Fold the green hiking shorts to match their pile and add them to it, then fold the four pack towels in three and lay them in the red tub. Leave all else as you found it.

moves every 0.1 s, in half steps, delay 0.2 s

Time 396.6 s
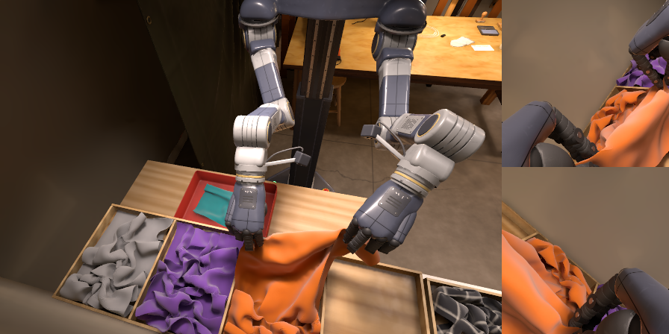C552 R490628307497597474488474404000t514538626i525548625m507552626r490543556l478542551e509631406 L538613299478595478568531567000t515462625i525452625m507450627r490457556l478459551e587627377

R506428524484496500500 L518434519487496511500
R508432527485496500500 L517434521489496512500
R509432529485498502500 L517434521489496510500
R509432531483498502500 L515436520487496509500
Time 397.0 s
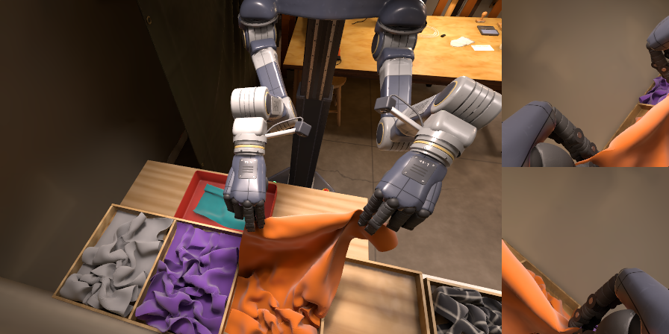C552 R492613311497592462491461408000t514538626i525548625m507552626r490543556l478542551e512630406 L542599302471590468561543566000t515462625i525452625m507450626r490457556l478459551e588626376

R509434531484496500500 L517434523487496511500
R511438530485496500500 L515440522489496512500
R507462520 L509464515494496507500
R502488509 L502486507498498501500
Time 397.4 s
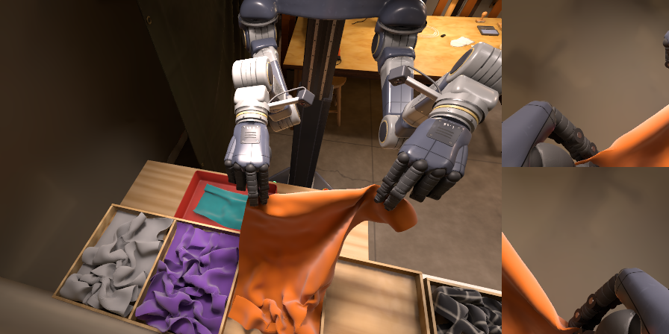C552 R494598317497587450494450413000t514538626i525548625m507552626r490543556l478542551e514628406 L546584306465585459555553564000t515462625i525452625m507450626r490457556l478459551e589623375

L500498502
hold
hold
hold
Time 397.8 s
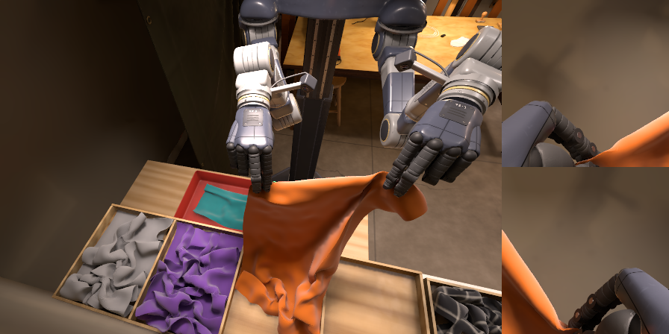C552 R495595318497586449494449414000t514538626i524548625m507552626r490543556l478542551e514628406 L546582307465583457553556564000t515462625i524452625m507450626r490457556l478459551e589623375

L499496506
R497498505 L499496506
R497498503
R497498503498500500500 L499498504
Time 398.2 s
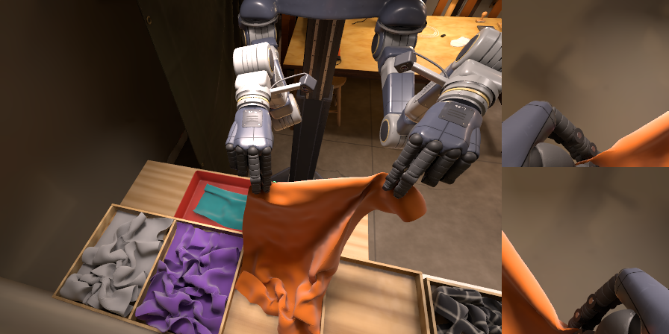C552 R495595318497586449494449414000t514538626i524548625m507552626r490543556l478542551e514628406 L546581307465583457553556564000t515462625i524452625m507450626r490457556l478459551e589623375

hold
hold
hold
hold
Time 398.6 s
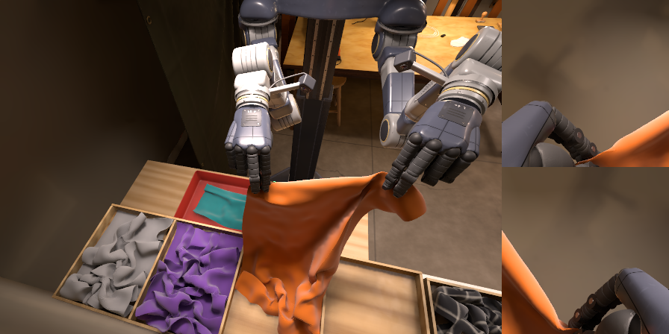C552 R495595318497586448494448415000t514538626i524548625m507552626r490543556l478542551e514628406 L546581307465583457553555564000t515462625i525452625m507450626r490457556l478459551e589623375

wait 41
R502488507498500501500 L502488507498500501500
R505476512494500500500 L507476512495498503500
R508464517490500499500 L512464517492498506500
R511454521489498501500 L515458520492498506500
R515448524487498501500e513486497 L517452523492496506500
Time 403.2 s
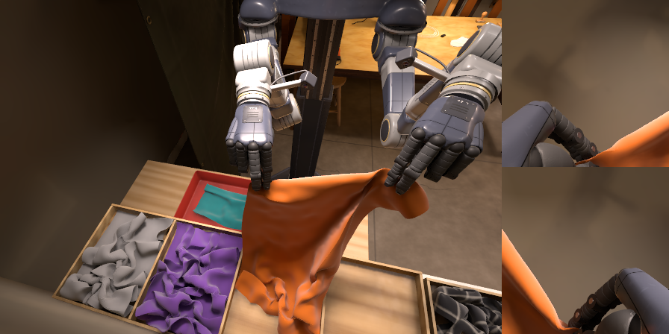C552 R495591319497584446494446416000t514538626i524548625m507552626r490543556l478542551e514627406 L547578308464582455552558563000t515462625i525452625m507450626r490457556l478459551e589622375

R514448526485500500500 L517448523490496508500
R515448529485500500500 L516448525489496510500
R515446529485498502500 L516448525490496508500
R515448529487498501500 L518450527490496508500
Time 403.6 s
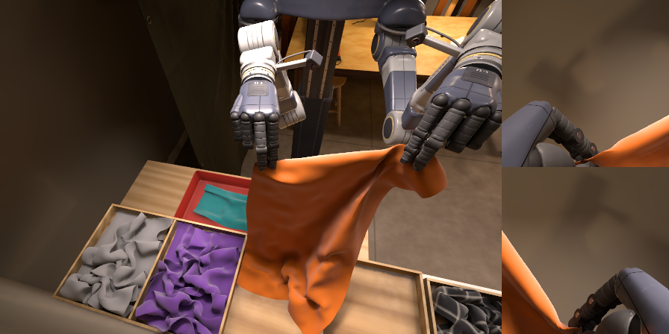C552 R499580323497578438495438422000t514538626i524548625m507552626r490543556l478542551e517624405 L551567312460576448547565560000t515462625i524452625m507450626r490457556l478459551e590618374

R515448531487498501500 L518450527490496508500
R516450533487496501500 L519450530490498508500
R518452534487496501500 L519452530490498506500
R516454533488498499500 L517456529490498506500
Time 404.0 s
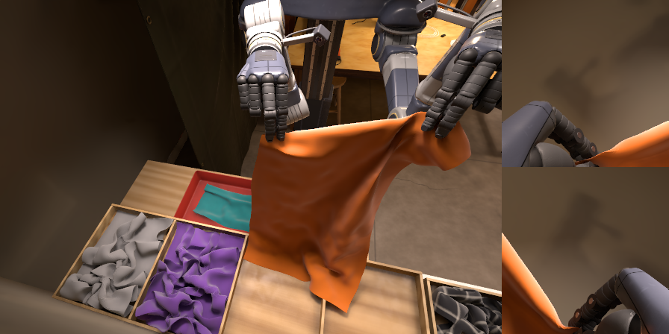C552 R503568329497572430497430429000t514538626i524548625m507552626r490543556l478542551e519621405 L555556317458569442541572556000t515462625i524453625m507450626r490457556l478459551e591614373

R515460531490498499500 L516460527492498506500
R512468526492498500500 L511468523493498504500
R508476518496498501500 L508476518495498503500
R501488511 L503486511
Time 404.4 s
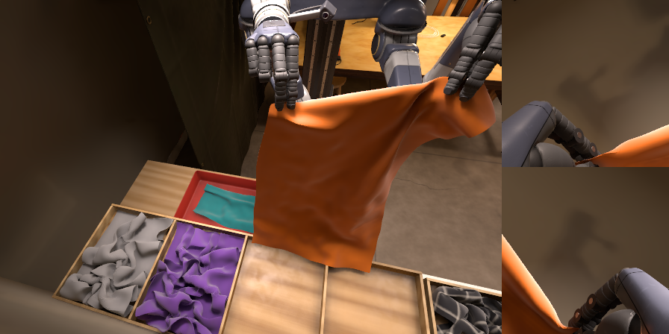C552 R507559335498565424499424435000t514538626i524548625m507552626r490543556l478542551e521618405 L559547322455563437536577552000t515462625i524453625m507450626r490457556l478459551e591610372

R499496506498500500500
hold
hold
L499498504498500501500
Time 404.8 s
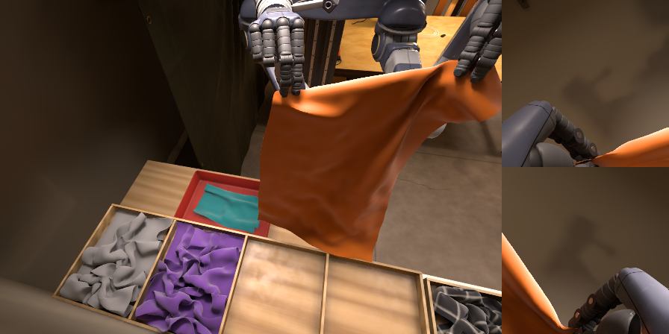C552 R507556337499564423499423436000t514538626i524548625m507552626r490543556l478542551e521617404 L560544324455562436535578551000t515462625i524453625m507450626r490457556l478459551e592609372

hold
hold
hold
hold
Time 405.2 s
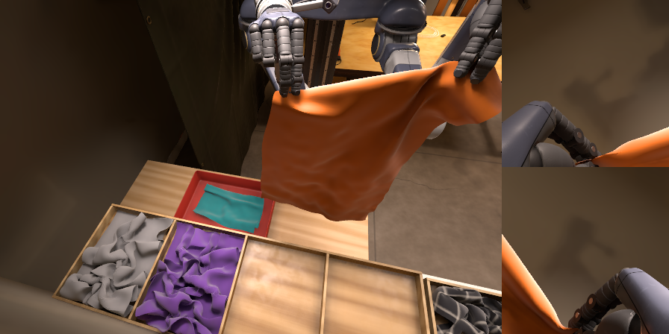C552 R507556337499564423499423436000t514538626i524548625m507552626r490543556l478542551e521617404 L560544324455561435535579550000t515462625i524453625m507450626r490457556l478459551e592610372

hold
hold
hold
R504498516 L504500516
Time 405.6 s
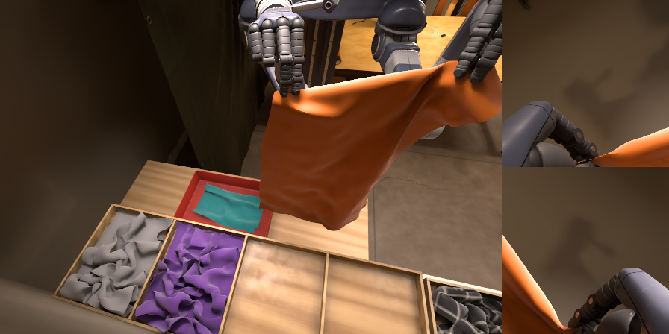C552 R507556337499564423499423436000t514538626i524548625m507552626r490543556l478542551e521617404 L560544324455561435535579550000t515462625i524453625m507450626r490457556l478459551e592610372

R512500528e513500505 L512500528
R521502540e520506509 L521500540
R529506549 L529504549
R530516545502500500500 L530516545502500499500
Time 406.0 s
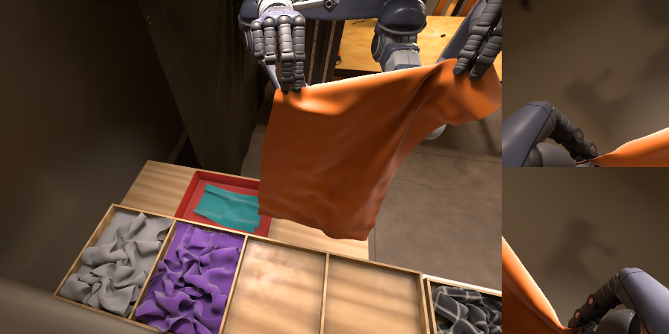C552 R509557340499564423499423436000t514538626i524548625m507552626r490543556l478542551e524618406 L562545327455561435535579550000t515462625i524453625m507450626r490457556l478459551e593610372

R527528534504500499500 L526528535505500497500
R517544515506500500500 L516544517505500495500
R506558500508500500500 L506558500507500496500
R500564492508502500500 L500564492507500496500
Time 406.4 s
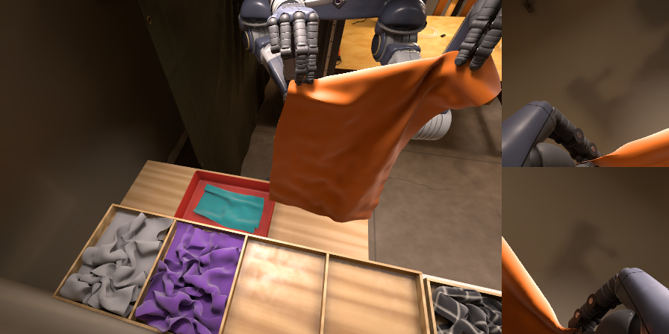C552 R516561348499565424499424435000t514538626i524548625m507552626r490543556l478542551e527624409 L568550335456563436535578552000t515462625i524453625m507450626r490457556l478459551e595614372

R500564492508502500500 L500562494505498495500
R499564496508500500500 L499562496505498495500
R499562496506500500500 L499562496505500495500
R500562494506502500500 L498562493505500495500
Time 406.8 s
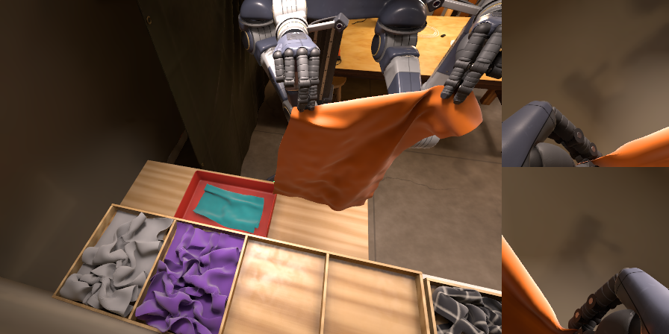C552 R517576346498570429498429430000t514538626i525548625m507552626r490543556l478542551e526635413 L569564333459567439537574556000t516462625i524453625m507450626r490457556l478459551e596626376

R498562491506502500500 L499562489507498496500
R495562486508500500500e496538526 L497562487507498496500
R494562482508500500500 L494560484507500496500
R495560480506502500500 L492560482507500496500
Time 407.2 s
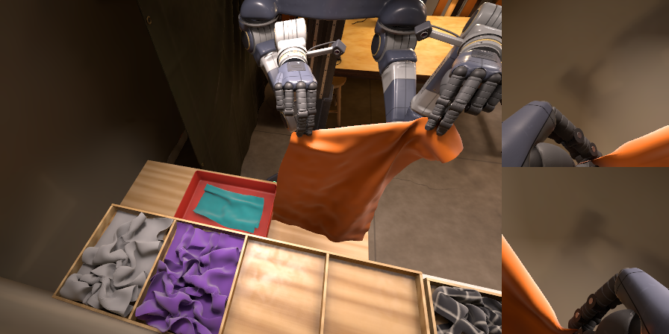C552 R517591344498574433498433426000t514538626i525548625m507552626r490543556l478542551e525644419 L569579331461572442539570560000t516462625i524452625m507450626r490457556l478459551e596637381

R493560480506502500500 L493558480505498495500
R491558477506502500500 L491558477505498495500
R490558475508502500500 L490556475507498496500
R490556473508502500500 L488556472507498496500
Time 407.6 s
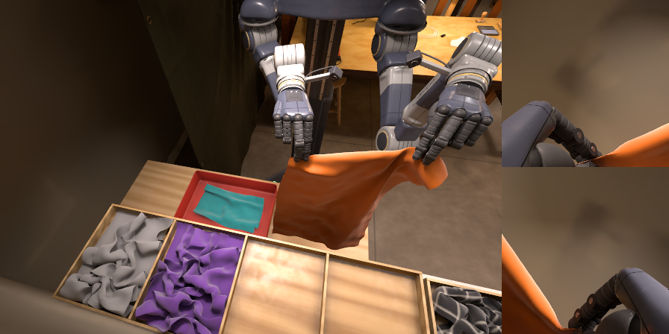C552 R516605339497578437497437422000t514538626i525548625m507552626r490543556l478542551e522651424 L568593326464576445541565564000t516462625i525452625m507450627r490457556l478459551e596646387

R489554470506502500500 L489554470505498495500
R488550472504502499500 L490550473505498495500
R490546475504502499500 L490544475505498495500
R491534479504500499500 L491534479505498497500
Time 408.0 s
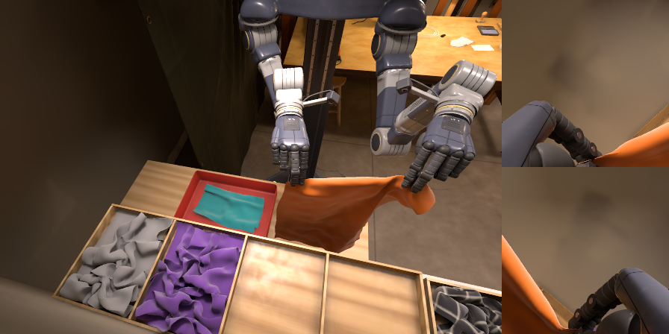C552 R514617332496581442495442419000t514538626i525548625m507552626r490543556l478542551e520655427 L566606319468580449542561567000t516462625i525452625m507450627r490457556l478459551e595652391

R491524485504500499500 L493524486
R495512495 L495512495500500498500
hold
hold
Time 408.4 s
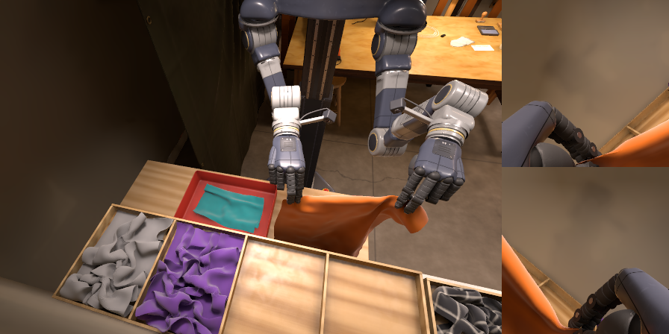C552 R512625327497583445495445417000t514538626i525548625m507552626r490543556l478542551e518656427 L565613314470582451543557570000t516462625i525452625m507450627r490457556l478459551e595654393

R499498504
hold
hold
R498500501
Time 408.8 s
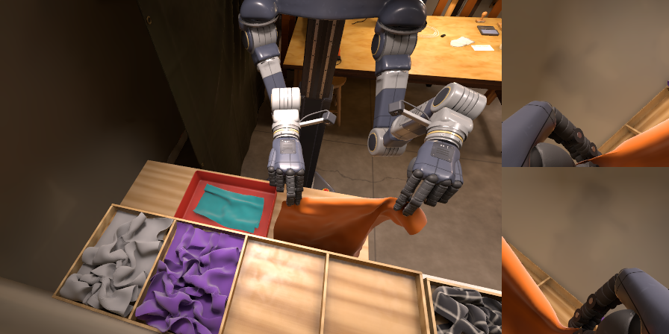C552 R512625327497583445495444417000t514538626i525548625m507552626r490543556l478542551e518656427 L565613314470582451543557570000t516462625i525452625m507450627r490457556l478459551e595654393

hold
hold
hold
hold
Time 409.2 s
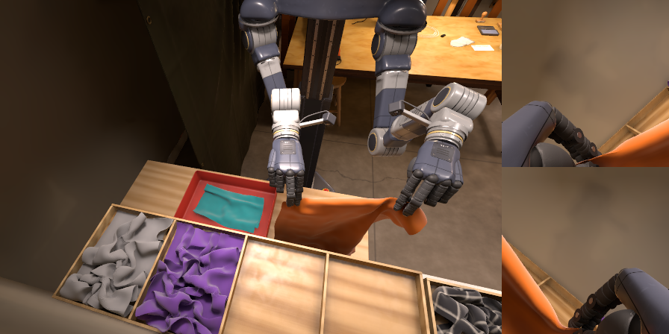C552 R512625327497583445495444417000t514538626i525548625m507552626r490543556l478542551e518656427 L565613314470582451543557570000t516462625i525452625m507450627r490457556l478459551e595654393

R499498504
hold
hold
hold
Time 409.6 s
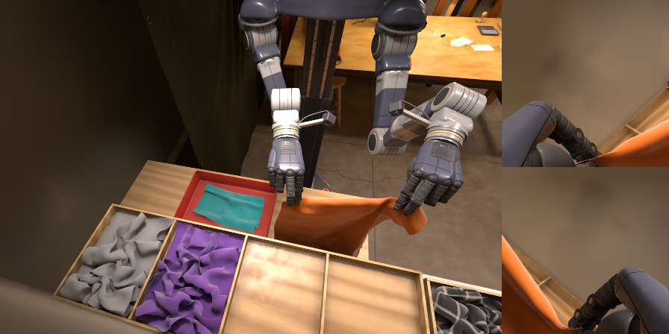C552 R512625327497583445495444417000t514538626i525548625m507552626r490543556l478542551e518656427 L565613314470582451543557570000t516462625i525452625m507450627r490457556l478459551e595654393

hold
hold
hold
hold
